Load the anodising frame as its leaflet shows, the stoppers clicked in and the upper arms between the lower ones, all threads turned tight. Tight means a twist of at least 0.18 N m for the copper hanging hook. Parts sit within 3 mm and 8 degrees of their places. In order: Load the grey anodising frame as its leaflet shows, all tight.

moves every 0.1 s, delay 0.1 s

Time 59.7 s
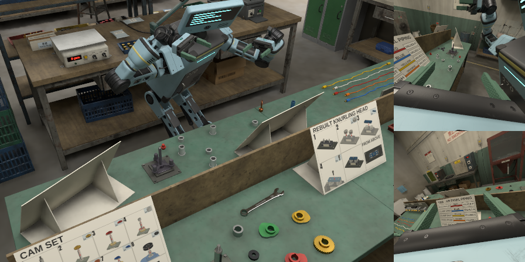C537 R508662609583514446444516418110e406705624 L575701695431519430430509571110e610751783

hold
R500497500 L500497500
R499490501e498490502 L500490500e500489502
R498482502e496482503 L499482501e500479504
R498475501499500499500e494473506 L499475501499500499500e500473504
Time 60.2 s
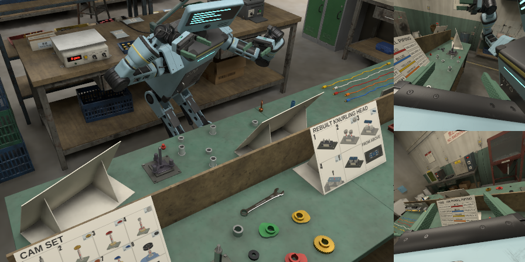C537 R508658610583514446444516418110e405700625 L575697695431519430430509571110e610746783

R499473501e493469508 L499473500e500472501
R499474500e494470507 L500474500e499473501
R500478500e495473505 L500478501e498476503
R500479500e495474505 L500480500e497477503
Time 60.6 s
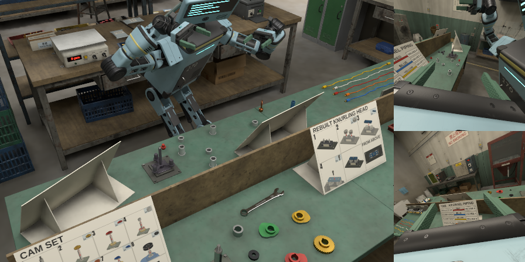C537 R508647610583513446445516418110e402687628 L575686695431519430430510571110e610734784

R500480500e494473506 L500480500e497477503
R501482499e494474506 L500482500e496478504
R502488499e495479503 L501489499e494482506
R503498498501500501500 L502498499501500501500e495491505
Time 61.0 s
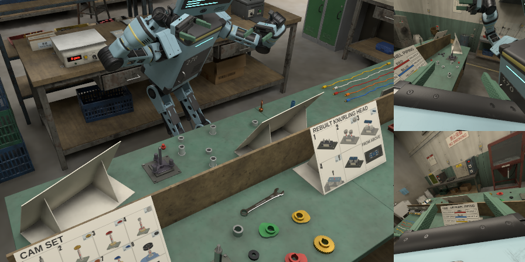C537 R508639610583513446445516418110e400676631 L575678695431519430430510571110e608725786

L502502499
L501502499
hold
hold
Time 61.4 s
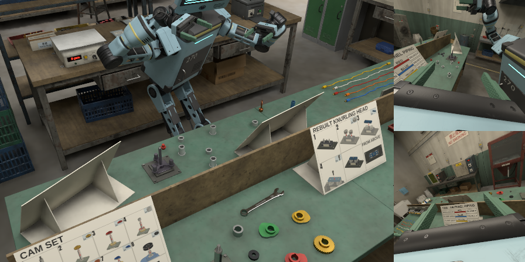C537 R509640609583514446445516418110e400676631 L575679694431519430430508571110e607725786

hold
B500498499
B501496498
B501492496
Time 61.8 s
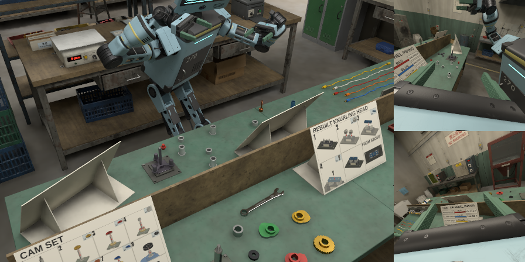C537 R508640609583514446444516419110e399676630 L575679694431519430430509571110e607725785

B501489495
B501486493
B502483491
B503480490
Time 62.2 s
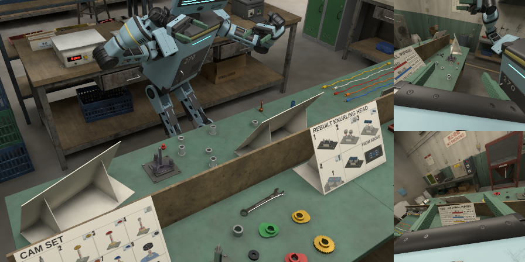C537 R502640603582514444443516420110e393676627 L570679687430519431432509573110e604725778

B503477489
B503475488
B503473486
B503470485
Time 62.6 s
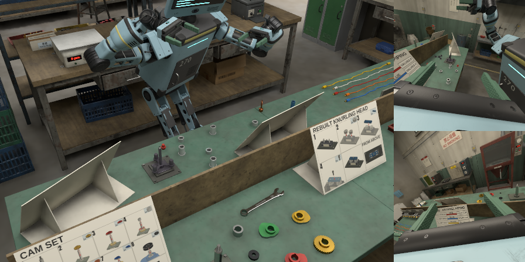C537 R491640593580514441440516422110e383676621 L562679675427519434434509575110e600725764

B503468484
B503466483
B504465482
B504463482
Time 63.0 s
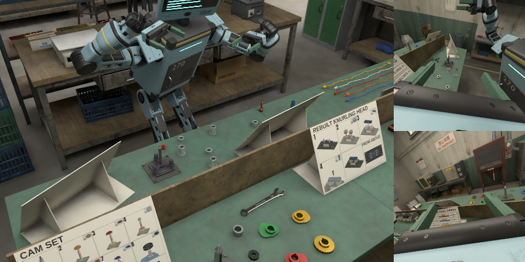C537 R475640581577514437436516425110e369676614 L550679658424519438438509578110e592725746

B504462481
B504461481
B504461480
B504460480
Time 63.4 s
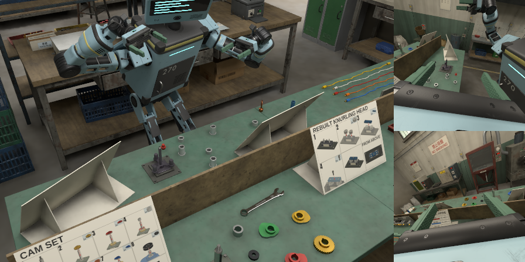C537 R456640567573514433432516429110e352676607 L536679640420519442443509582110e583725725

B504460480
B504460480
B504461480
B504461481
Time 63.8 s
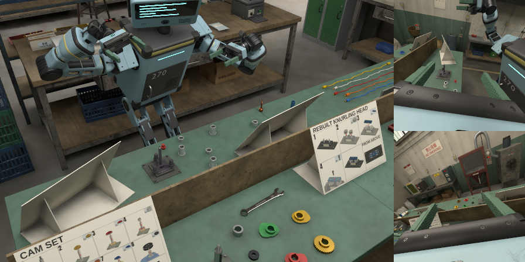C537 R436640554569514429428516433110e334676600 L520679622417519447448509585110e572725705

B504462481
B504463482
B504465482
B504466483
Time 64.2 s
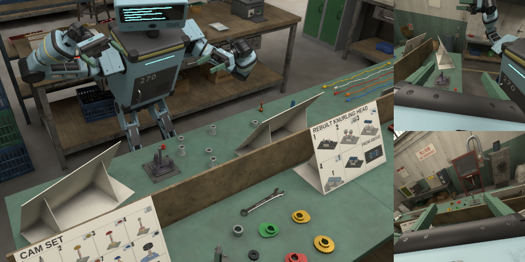C537 R416640544565514425424516437110e318676595 L504679607414519452453509588110e560725686

B503468484
B503471486
B503473486
B503475487
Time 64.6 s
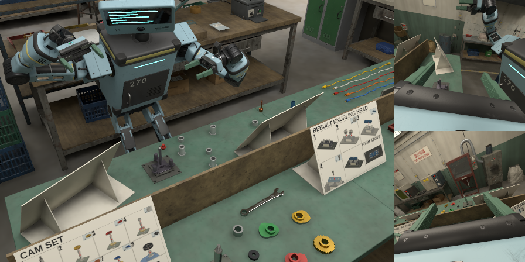C537 R400640536561514422421516441110e304676591 L490679595412519456457509590110e550725672

B502477489
B502480491
B502483492
B502487493
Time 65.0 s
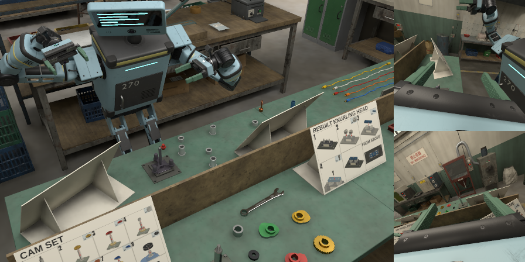C537 R389640531559514421420516443110e294676589 L481679587411519458459509591110e543725662

B501490494
B501493496
B501496498
hold
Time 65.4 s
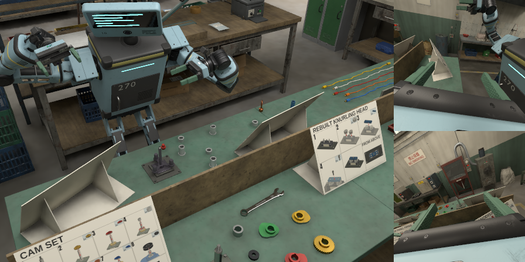C537 R384640529558514420419516444110e291676589 L477679584411519460460509591110e541725658

hold
hold
hold
hold
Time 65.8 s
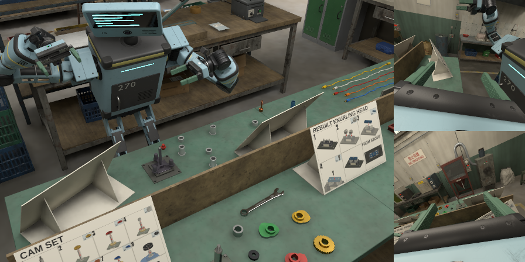C537 R385640529558514420419516444110e291676589 L478679585411519460460509591110e541725658

hold
hold
R498507499501500502460 L504507504501498499460
R494515498503499504460 L509515509503495498460
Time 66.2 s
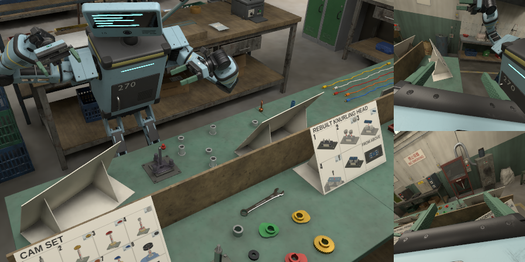C537 R384641529558515420419516444101e291677588 L478680585411520459460508591102e541725660

R488525496506499507460 L516525515506492496460
R485534494508499509467 L522532520507490495467
R483542494509498512500 L526538524508489494500
R481546493510498513500 L527540526509488494500
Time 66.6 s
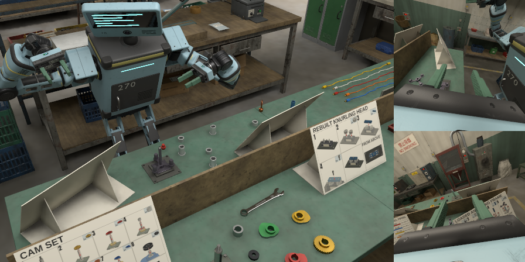C537 R378654527557530424418511443054e296695576 L487693593419530449447503585054e546728678

R479547493510499514500 L527540528509487494500
R479547494510499514500 L528540529509487493500
R479546494510499513500 L528541528509487493500
R480543494510499512500 L527540527509488494500
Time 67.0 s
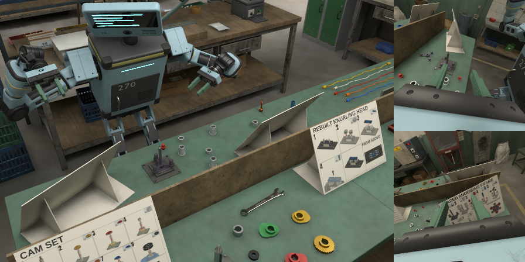C537 R370674525552551431419504442054e303712572 L499710605434544439431498573054e547724705

R485532495508499509500e498511506 L523535523508489495500
R490520497505500507500e494502508 L520530519507491495500e497468541
R493514498503500505500e493499507 L518528517507492495500e497461535
R495509499502500503500 L516524515506493496500e496467527
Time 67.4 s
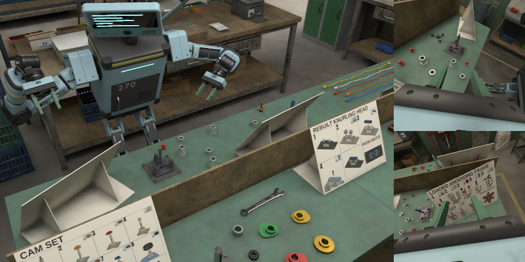C537 R365684523546561436419500441054e302716574 L509724613447555435421497562054e546711724

L513522513505494497500e493491519
R499501500501500501500 L512521512504494497500e490513514
L516528515505492496500e486525514
L521537519508490495500e483529517
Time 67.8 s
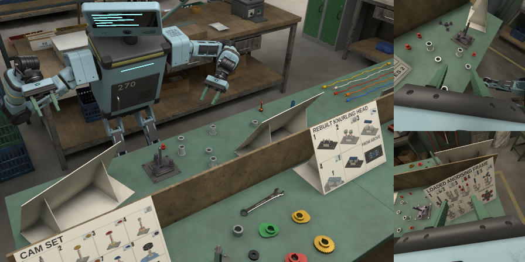C537 R364686523546563437419500441054e301716575 L515734619457562434415497553054e542713731

L523544520509488494500
L522549517509487493500
L516545510508488494500
L508536501506491496500
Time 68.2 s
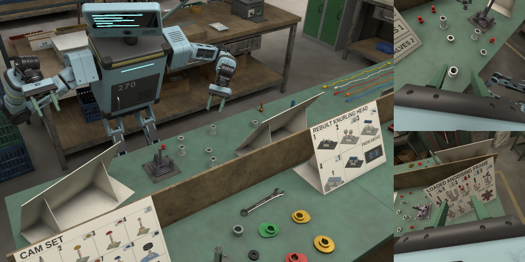C537 R364685523546563437419500441054e301716575 L524754626474573436407499537054e535722737

L503523496504495497500
L501511496
hold
L500501500
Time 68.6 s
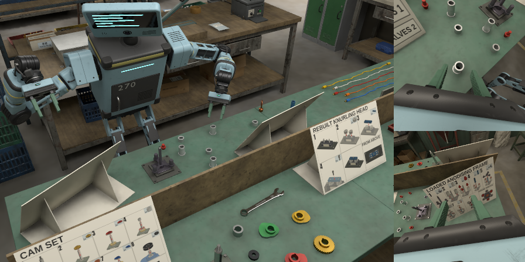C537 R364685523546563437419500441054e301716575 L524760624479575438405500533054e537720736

hold
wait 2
L499505498
L498512495
L497519492
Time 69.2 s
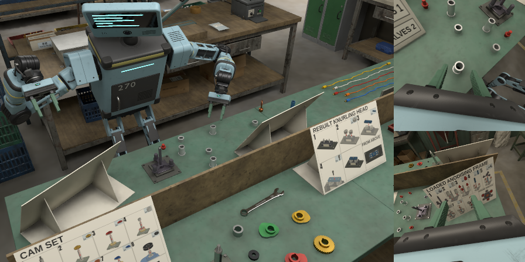C537 R364685523546563437419500441054e301716575 L524761624479575438406500533054e537721735

L496522489
L495521490
L496516491
R500500500 L497512493
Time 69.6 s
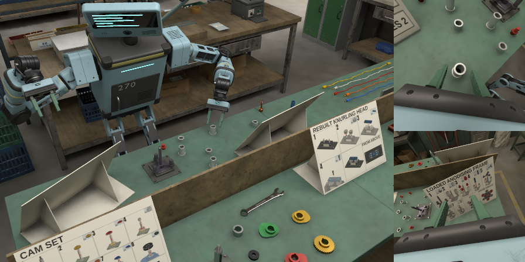C537 R364685523546563437419500441054e301716575 L522770619478575438406500533054e537727730

L498509494
L499505497
hold
L500500500
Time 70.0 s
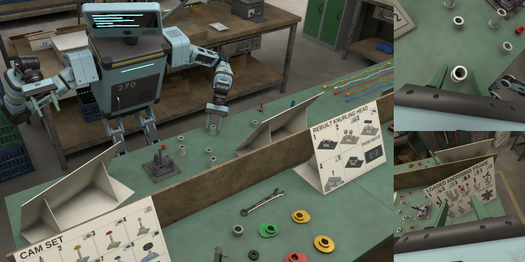C537 R364685523546563437419500441054e301716575 L521773617478575438406500533054e536730729

hold
L500500500500500500460
L500500500500500500460
L500500500500500500460
L500500500500500500466
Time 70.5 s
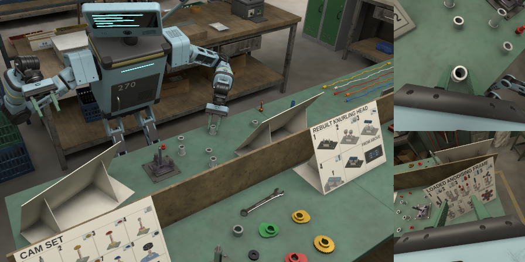C537 R364685523546563437419500441054e301716575 L521773617478575438406500533029e536730729

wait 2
L500499500
L500491500
L498482498
L490473490
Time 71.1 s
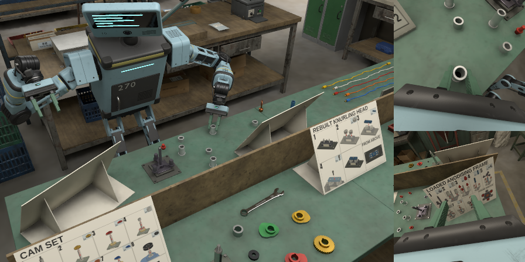C537 R364685523546563437419500441054e301716575 L521771617478575438406500533028e537729729

L480468482500501500500
L471469474
L465474468500501500500
L462478465500502500500
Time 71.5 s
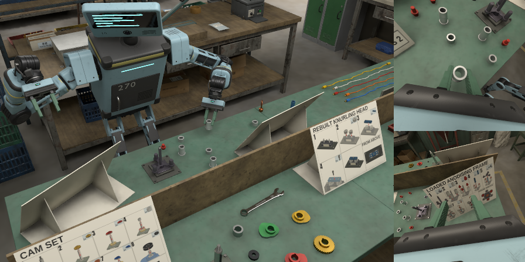C537 R364685523546563437419500441054e301715575 L512758609478575438406500534028e539737713

L461481465
L460484464
L459487464500501501500
L459489464500502501500
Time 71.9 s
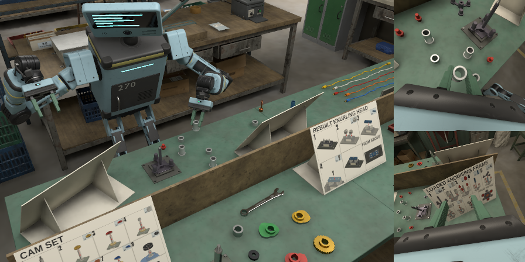C537 R364685523545563437419500441054e301715575 L494751594477576439407500536028e535747686

L460490464
L460492464499501500500
L459494463499501500500
L459497464500501500500
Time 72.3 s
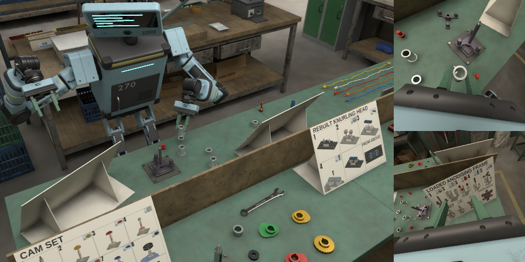C537 R364685523545563437419500441054e301715575 L477747578475575439407499538028e525750662

L458500464500502500500
L460506465
L463512467499501500500
L474518477499501500500
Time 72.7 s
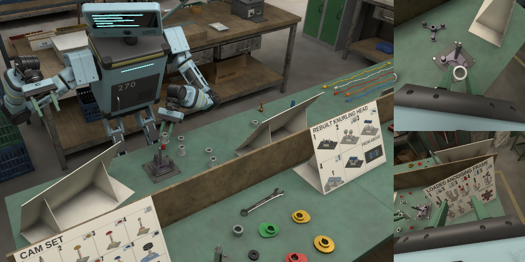C537 R364685523545563437419500441054e301715575 L459748563474576440408500540028e513749645

L487522488
L496516496
L499507500
hold
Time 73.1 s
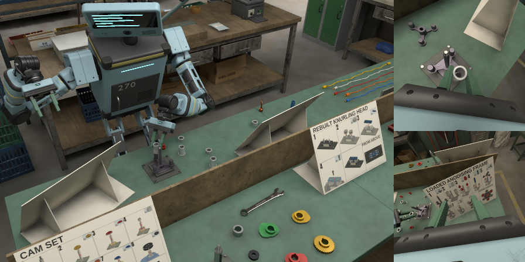C537 R364685523546563437419500441054e301716575 L453755558473575440409500540028e510751645

L500501500
hold
hold
L499503500
L497506501
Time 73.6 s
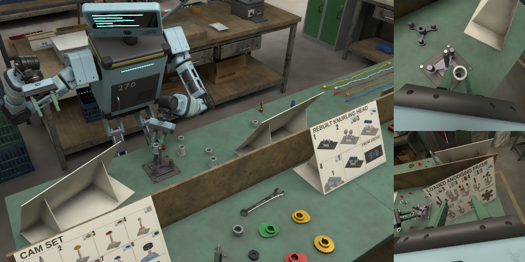C537 R364685523546563437419500441054e301716575 L453755558473575440409500540028e510751645

L497508501
L498509500
L500510500
L500511500
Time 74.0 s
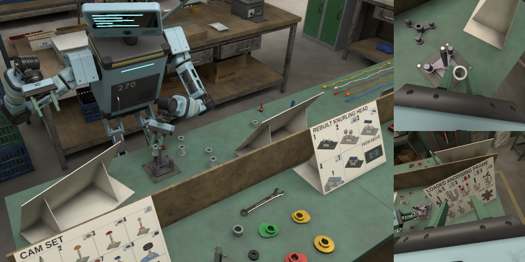C537 R364685523546563437419500441054e301716575 L452759558473575440409500540028e509753647

L500511500
L500512500
L500510500
L500507500
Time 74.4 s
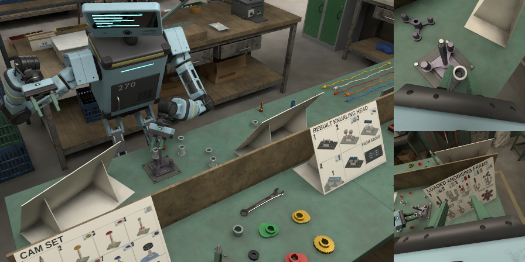C537 R364685523546563437419500441054e301716575 L452764558473575440408500540028e509755649

L500504500
hold
hold
L500502500501500500526
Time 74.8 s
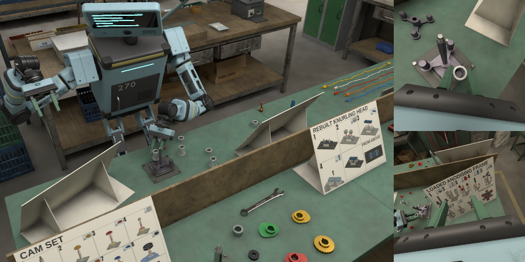C537 R364685523546563437419500441054e301716575 L452765558473575440409500540028e509755649

hold
hold
hold
R500500500 L501498501
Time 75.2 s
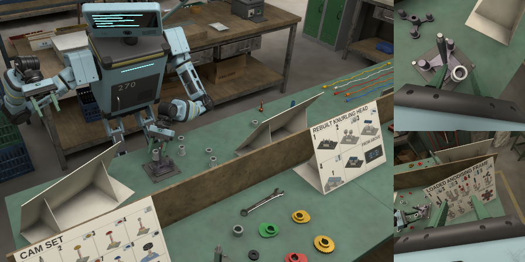C537 R364685523546563437419500441054e301716575 L452765558473576440409500540054e508755649

L502492503
L503485505
L507475508500498500500e504496499
L514468512499496500500
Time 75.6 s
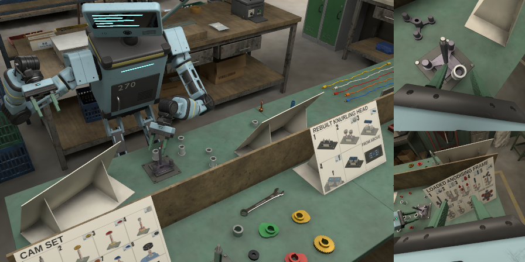C537 R364685523546563437419500441054e301716575 L454759561474575440408500539054e510754648

L527471513499494500500
L540479513499493500500
L548487511499492500500
L550493509499492500500
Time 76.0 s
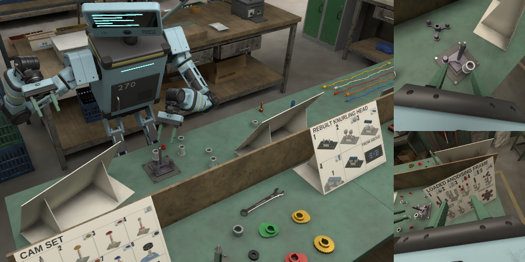C537 R364685523546563437419500441054e301716575 L469749566480574436405500530054e518751654

L551499508499491500500
L552502507499491500500
L551505505499492500500
L551507503499492500500
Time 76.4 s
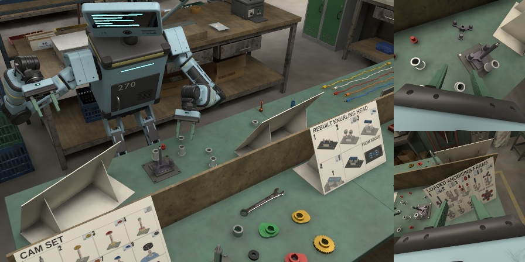C537 R364685523546563437419500441054e301716575 L491750568488573433402500518054e527749665

L551511501499491500500
L550514499499491500500
L545520495499492500500
L539523490498492500500
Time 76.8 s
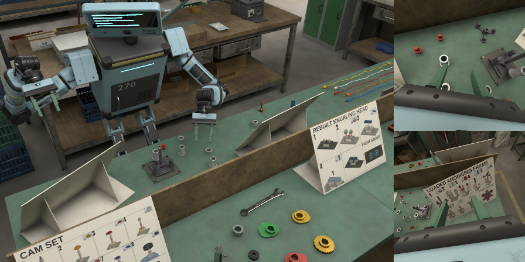C537 R364685523546563437419500441054e301716575 L512756568496572431400500505054e531748674

L526523488499494500500
L513518488499496500500
L504512491
L501506496
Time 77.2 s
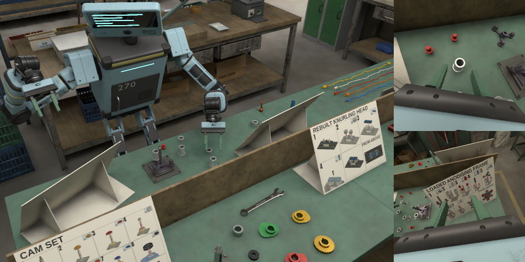C537 R364685523546563437419500441054e301716575 L520764563501571430400500499054e530750674

hold
hold
hold
L499505494
L498510487
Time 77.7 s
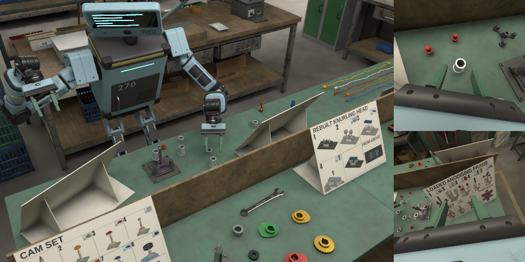C537 R364685523546563437419500441054e301716575 L520764562501571430400500499054e529751673

L499515484
L500516485
L500514488
L500511491
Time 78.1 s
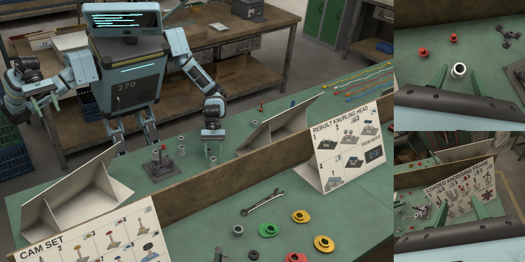C537 R364685523546563437419500441054e301716575 L519770556501571430400500499054e526752669

L500506495
hold
hold
hold
L500501500500499500460
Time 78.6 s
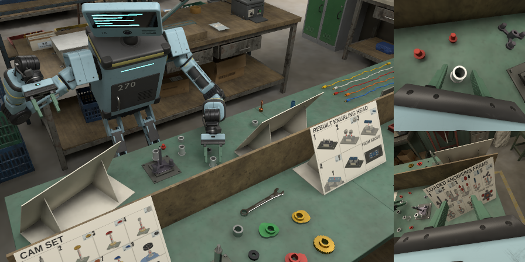C537 R364685523546563437419500441054e301716575 L519773554501571430400500499054e525752668

L500500500500499500460
L500500500500500500460
L500500500500500500467
hold
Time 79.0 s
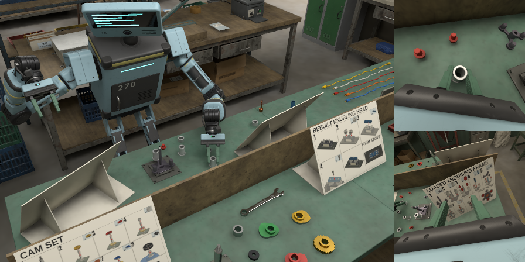C537 R364685523546563437419500441054e301716575 L519773554501571430400500498029e525752668

hold
L500496500
L500488500
L495477499500502500500
L485468498500504500500
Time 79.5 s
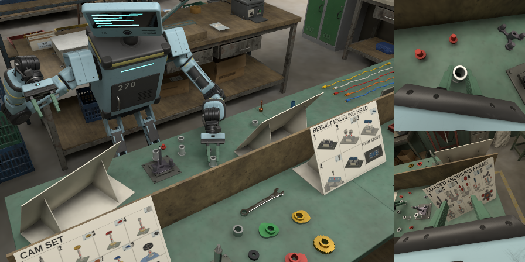C537 R364685523546563437419500441054e301716575 L519769554501571430400500498029e526751667

L474465496500505500500
L463468494500506500500
L456472493500507500500
L453477493500507500500
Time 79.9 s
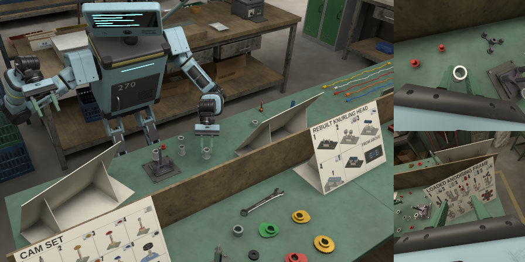C537 R364685523546563437419500441054e301716575 L507755552496571430400500506029e525748659

L450482493500507500500
L449486493500506500500
L449493493500506500500
L451502493500507500500e477505481
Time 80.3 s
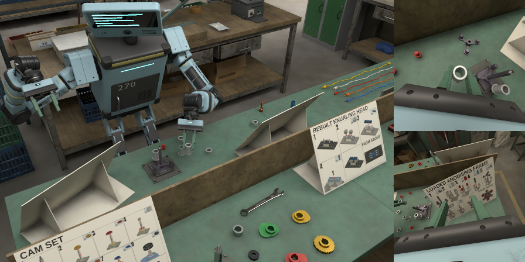C537 R364685523546563437419500441054e301716575 L485748550489571430401500516029e518747649

L461511495500506500500
L476518497500504500500
L490518499
L498510500500501501500
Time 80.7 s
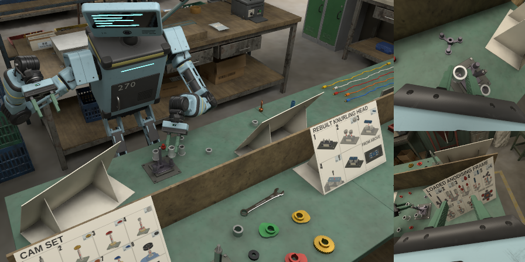C537 R364685523546563437419500441054e301716575 L471754548484571432403501523029e512751647

L500504500
L500501500
hold
hold
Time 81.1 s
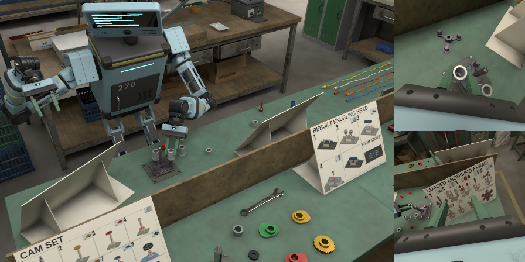C537 R364685523546563437419500441054e301716575 L471755548483571432403500524029e512751647

hold
L500504500
L499508501
L499511501
L500511500
